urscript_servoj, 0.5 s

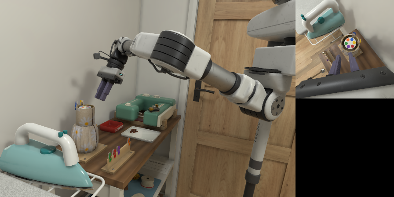R joints -26 111 88 94 95 101 -113, 790 -137 230, 33 33 -88, 72 -69 1, 24. Torso joints 621. Camera 618 629 401, -2 -98 -21, -100 0 7
servoj([-0.4478, 1.9425, 1.5392, 1.6475, 1.6496, 1.7650, -1.9701])
rq_move(199)
set_torso([0.621])

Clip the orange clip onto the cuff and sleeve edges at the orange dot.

servoj([-0.4347, 1.8791, 1.6823, 1.9339, 1.6302, 1.8298, -2.5488])
